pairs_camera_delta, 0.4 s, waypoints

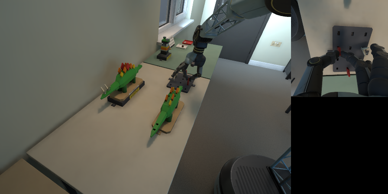R 283 -124 994, -10 76 64, -88 -37 31, 0, tips 0 -11 175, 30 100 174, 0 10 177, -30 100 173. Base. Camera 569, 2 -79 -61

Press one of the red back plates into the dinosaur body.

position x=-13 y=-20 z=-42 thumb thumb_x=+0 thumb_y=+36 thumb_z=-24 index index_x=+0 index_y=-6 index_z=+2 middle middle_x=+0 middle_y=-54 middle_z=-44 ring ring_x=+0 ring_y=-5 ring_z=+2
